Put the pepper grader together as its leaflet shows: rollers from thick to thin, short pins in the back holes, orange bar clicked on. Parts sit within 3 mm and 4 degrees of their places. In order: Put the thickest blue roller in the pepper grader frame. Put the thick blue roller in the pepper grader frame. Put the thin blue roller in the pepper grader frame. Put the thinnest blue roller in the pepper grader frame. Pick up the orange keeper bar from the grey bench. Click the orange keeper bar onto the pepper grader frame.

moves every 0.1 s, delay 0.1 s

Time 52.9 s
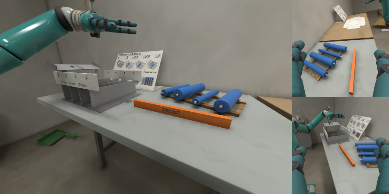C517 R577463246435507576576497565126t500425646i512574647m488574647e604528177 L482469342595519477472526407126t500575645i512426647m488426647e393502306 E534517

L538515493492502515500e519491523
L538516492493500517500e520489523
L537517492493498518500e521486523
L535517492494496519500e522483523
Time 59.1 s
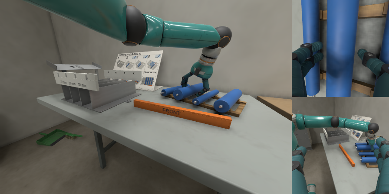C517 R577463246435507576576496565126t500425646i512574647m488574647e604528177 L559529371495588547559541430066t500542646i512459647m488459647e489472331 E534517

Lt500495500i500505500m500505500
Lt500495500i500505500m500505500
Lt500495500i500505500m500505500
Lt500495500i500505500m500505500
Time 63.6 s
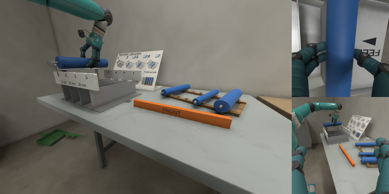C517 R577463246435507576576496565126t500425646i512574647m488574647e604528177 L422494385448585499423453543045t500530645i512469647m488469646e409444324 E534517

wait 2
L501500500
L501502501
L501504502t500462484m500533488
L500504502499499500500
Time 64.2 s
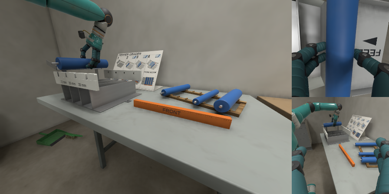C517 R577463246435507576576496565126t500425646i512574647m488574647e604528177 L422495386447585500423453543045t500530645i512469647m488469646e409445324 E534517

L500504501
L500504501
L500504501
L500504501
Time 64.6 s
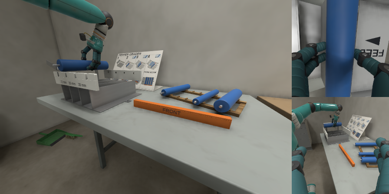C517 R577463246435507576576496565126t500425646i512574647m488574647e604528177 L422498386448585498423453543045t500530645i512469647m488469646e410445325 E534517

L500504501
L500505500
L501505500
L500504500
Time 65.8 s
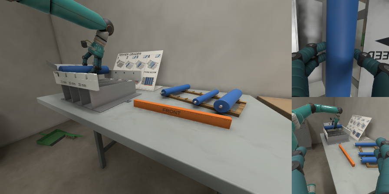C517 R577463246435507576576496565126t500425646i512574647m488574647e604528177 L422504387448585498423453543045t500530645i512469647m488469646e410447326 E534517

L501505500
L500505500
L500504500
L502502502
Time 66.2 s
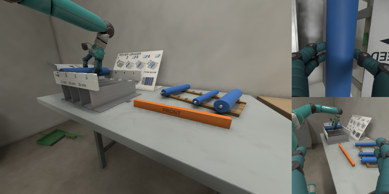C517 R577463246435507576576496565126t500425646i512574647m488574647e604528177 L422507387448585498423453543045t500530645i512469647m488469646e411447326 E534517

L503501503
L503500504
L502499505
L503498505
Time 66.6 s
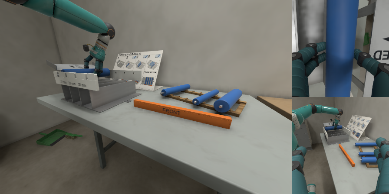C517 R577463246435507576576496565126t500425646i512574647m488574647e604528177 L422508388448585498423453543045t500530645i512469647m488469646e412448327 E534517

L503498504
hold
L501499501
hold
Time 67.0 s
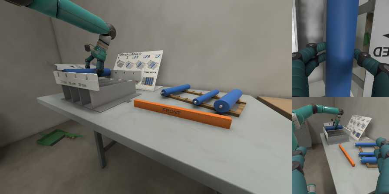C517 R577463246435507576576496565126t500425646i512574647m488574647e604528178 L423508389447585498423453543045t500530645i512469647m488469646e413448328 E534517

hold
L501500501t500476493i500521494m500521494
Lt500496499i500504499m500504499
Lt500501500i500499500m500499500
Lt500502500i500498500m500498500
Lt500503500i500497500m500497500
Lt500504500i500496500m500496500
Lt500505500m500496500
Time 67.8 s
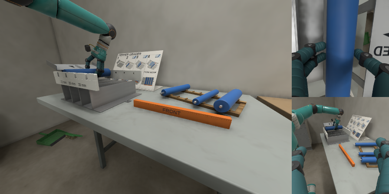C517 R577463246435507576576496565126t500425646i512574647m488574647e604528177 L423508390448585498423453543052t500534645i512465647m488466647e414448328 E534517

Lt500503500i500498500m500498500
L501498499
L505492500
L510484500
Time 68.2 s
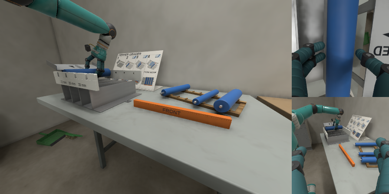C517 R577463246435507576576496565126t500425646i512574647m488574647e604528177 L424507389448585498423453543057t500538645i512463647m488463647e414448328 E534517

L517476500
L525473496499500499500
L536478489499501496500
L543486483498503493500e509491502
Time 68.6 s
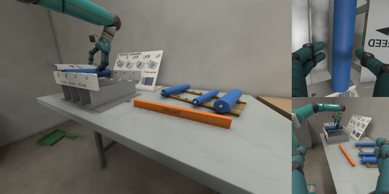C517 R577463246435507576576496565126t500425646i512574647m488574647e604528178 L433497388449586498422455543057t500538645i512463647m488463647e417446329 E534517

L548492479498503491500
L550494478498503490500
L549495477497503490500
L549495477497504490500
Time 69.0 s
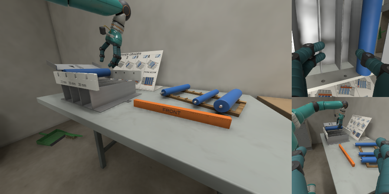C517 R577463246435507576576496565126t500425646i512574647m488574647e604528178 L453494379460592498419466548057t500538645i512463647m488463647e420443330 E534517

L550496478498504489500
L551497479498503489500e516495505
L551499480497503490500
L552500481497503490500
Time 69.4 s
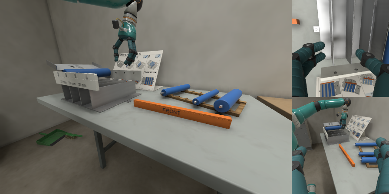C517 R577463246435507576576496565126t500425646i512574647m488574647e604528178 L475492370474597497418480554058t500538645i512463647m488463647e426442332 E534517

L552502483498504489500
L552504486498504489500
L552506487498503489500e524502506
L552507488498503490500e526501505
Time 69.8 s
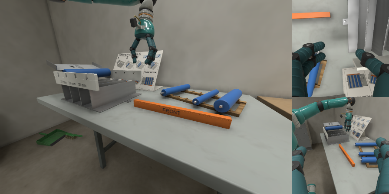C517 R577463246435507576576496565126t500425646i512574647m488574647e604528178 L495493363487599495419492558058t500538645i512463647m488463647e435443335 E534517

L552508489498504490500e527504505
L553509489498504489500e528507505
L553509489498503489500e528508504
L552508490498503490500e530509503
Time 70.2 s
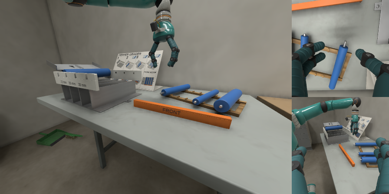C517 R577463246435507576576497565126t500425646i512574647m488574647e604528178 L521497358504600491422508563058t500538645i512463647m488463647e447444337 E534517

L553508490498504490500e530510501
L553510489498504489500e530509500
L553509489499503489500
L552508489499503489500
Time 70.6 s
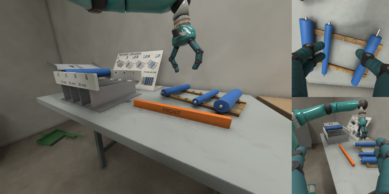C517 R577463246435507576576496565126t500425646i512574647m488574647e604528177 L544501353518598487428522566058t500538645i512463647m488463647e461448338 E534518

L552510489498504490500
L551511490498504490500
L548515489498503490500
L540517491499503490500e522514494
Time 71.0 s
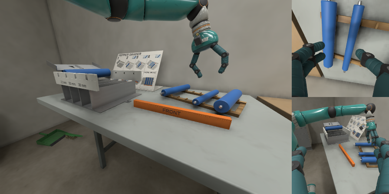C517 R577463246435507576576497565126t500425646i512574647m488574647e604528177 L567506348531594483435534569058t500538645i512463647m488463647e475455336 E534517

L525516494500502493500
L512512496500501496500
L505506498
L501502500500500499500
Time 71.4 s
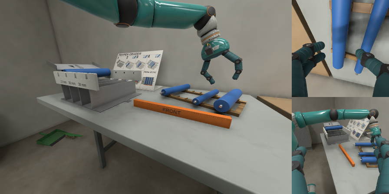C517 R577462246435507576576496565126t500425646i512574647m488574647e604528178 L576511345538590481440540570057t500538645i512463647m488463647e482459334 E534517

hold
hold
hold
L503507498
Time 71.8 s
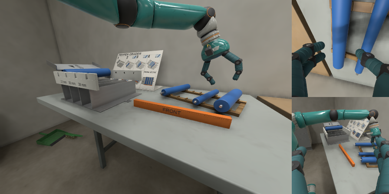C517 R577462246435507576576496565126t500425646i512574647m488574647e604528178 L577511346539590481441540570058t500538645i512463647m488463647e482460334 E534517

L506515495
L509523493499501500500
L511527493
L511527494
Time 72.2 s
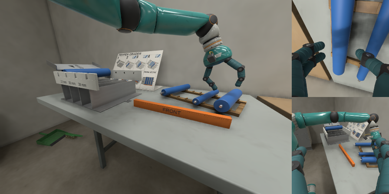C517 R577462246435507576576496565126t500425646i512574647m488574647e604528178 L579518343539590480441541570058t500538645i512463647m488463647e484463334 E534517

L510524495
L508519496
L507515496
L504508498
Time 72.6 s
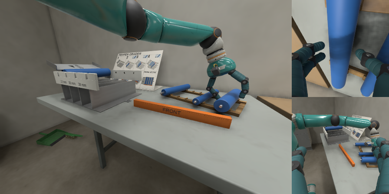C517 R577462246435507576576496565126t500425646i512574647m488574647e604528178 L583528341539590480441541570058t500538645i512463647m488463647e489469332 E534517

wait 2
Lt500496501i500504500m500504500
Lt500495501i500505500m500505500
Li500505500m500505500
Lt500495500i500505500m500505500
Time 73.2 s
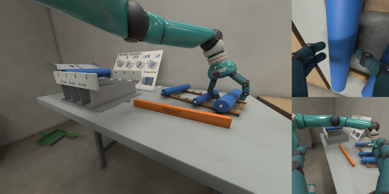C517 R577462246435507576576496565126t500425646i512574647m488574647e604528178 L584529341539590480441541570052t500535646i512466647m488466647e490470331 E534517

Lt500494500i500505500m500505500
Lt500494500i500505500m500505500
Lt500498500i500505500m500505500
Lt500500499i500505500m500501500
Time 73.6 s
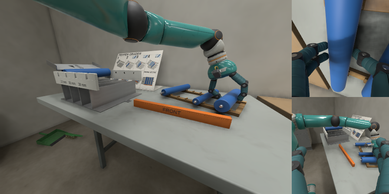C517 R577462246435507576576496565126t500425646i512574647m488574647e604528178 L584529341539590480441541570042t500529646i512471647m488471647e490470331 E534517

Lt500484495i500511497m500511497
Lt500469487i500521493m500522493
L500499500t500459479i500530488m500530488
L498492501t500461480m500530488e498492501
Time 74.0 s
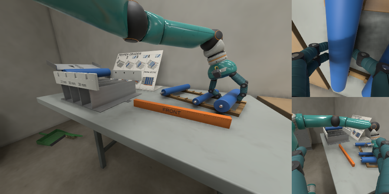C517 R577462246435507576576497565126t500425646i512574647m488574647e604528178 L584529341539590480441541570038t500528645i512473647m488473646e490470331 E534517

L497483502i500530488m500531488
L494470503t500462481i500531488
L490461503500499500500
L481457506500492499500
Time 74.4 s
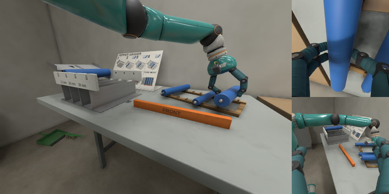C517 R577463246435507576576496565126t500425646i512574647m488574647e604528177 L583524341539590480441541570037t500526644i512473647m488473646e488466332 E534517

L472462506500484499500e461473514
L463473507500477499500e451475514
L459482506499473499500e448479511
L457488505499471499500e451479506
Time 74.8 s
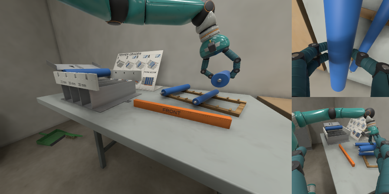C517 R577463246435507576576497565126t500425646i512574647m488574647e604528178 L572508344543590490428541556037t500526644i512473647m488473646e473456337 E534517

L457489504499470499500
L458488504499469499500
L458491505499469500500
L459489506500470499500
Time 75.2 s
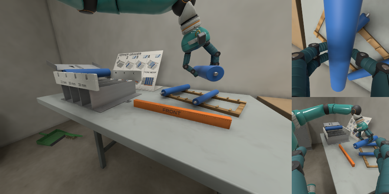C517 R577463246435507576576496565126t500425646i512574647m488574647e604528178 L553503347545589509412542520037t500526644i512473647m488473646e452448338 E534517

L459489505500470499500
L458489505499469500500
L459490505499469500500
L459490505499470499500e478490492
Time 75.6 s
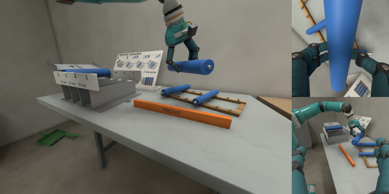C517 R577463246435507576576496565126t500425646i512574647m488574647e604528178 L535499350537589528412543479037t500526644i512473647m488473646e439443336 E534517

L459490506500470499500e479491492
L459490507500470500500e482494493
L459492507499469500500e484495493
L459492508500469499500e485496493
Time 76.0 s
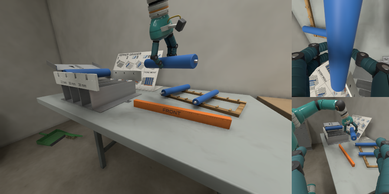C517 R577463246435507576576496565126t500425646i512574647m488574647e604528177 L520495352525588540427544448037t500526644i512473647m488473646e429440333 E534517

L459493509500470500500e484496493
L459493510500470500500
L458494511500469500500
L458495511500469500500
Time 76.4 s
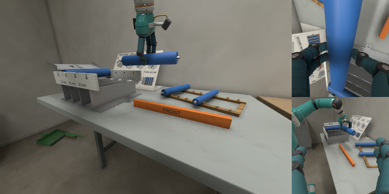C517 R577463246435507576576497565126t500425646i512574647m488574647e604528178 L499492357503588547462545419037t500526644i512473647m488473646e422438330 E534517

L458496512500470500500
L458497514500470500500
L458498515500470501500
L457499515500470501500t500463482i500531487
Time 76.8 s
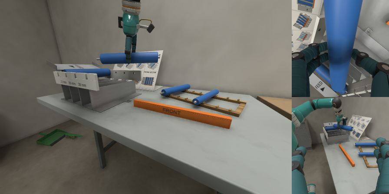C517 R577462246435507576576496565126t500425646i512574647m488574647e604528178 L480490362482588544502545411037t500526644i512473647m488473646e416439327 E534517

L457499516501470501500
L457499516501470501500
L456500516501470500500
L456500517501470500500e492500495
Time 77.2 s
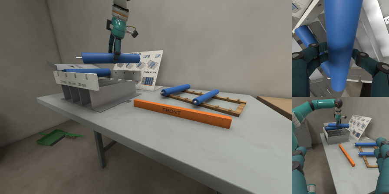C517 R577462246435507576576496565126t500425646i512574647m488574647e604528178 L464490368466588534536546419037t500526644i512473646m488473646e412441325 E534517

L457500517500470501500
L460506515500472501500
L465514513501476501500
L477516509501485500500
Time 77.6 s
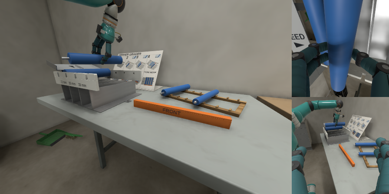C517 R577463246435507576576496565126t500425646i512574647m488574647e604528177 L443491376453587514570546446037t500527644i512473646m488473646e409442324 E534517

L490515504501494500500
L498509501
hold
L501499499500500500500
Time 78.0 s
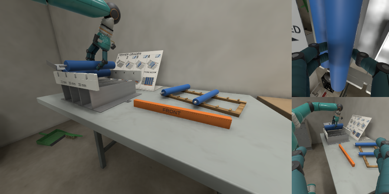C517 R577463246435507576576497565126t500425646i512574647m488574647e604528177 L436498378452587508577547457037t500527644i512473646m488473646e408444324 E534517

hold
L501500500
L502501501499500501500
L502502501
L502503500499500501500
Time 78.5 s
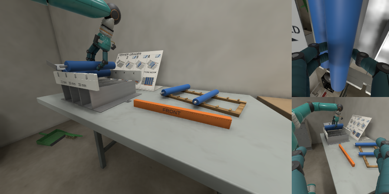C517 R577463246435507576576496565126t500425646i512574647m488574647e604528178 L437498378451587507577547457037t500527644i512473646m488473646e409444324 E534517

L502504500499499501500
L502505500
L501505500
L500504500
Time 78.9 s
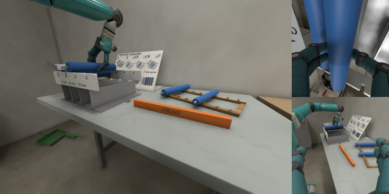C517 R577463246435507576576496565126t500425646i512574647m488574647e604528177 L437500378450586505577547457037t500527644i512473646m488473646e411444325 E534517

L500504500
L500505500
L500505500
L500504500
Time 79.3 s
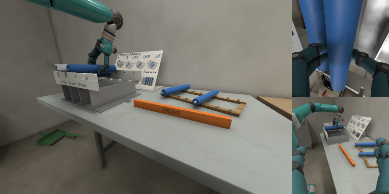C517 R577463246435507576576496565126t500425646i512574647m488574647e604528177 L437502378450586505577547457037t500527644i512473646m488473646e411445325 E534517

L500504499
L501504499
L500504500
L500505500
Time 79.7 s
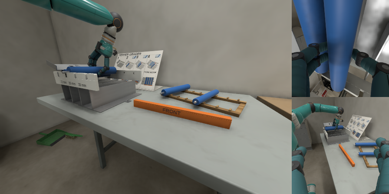C517 R577463246435507576576496565126t500425646i512574647m488574647e604528177 L437504378450586505577547457037t500527644i512473646m488473646e411445326 E534517

L500505500
L501504500
L501504500
L501503502
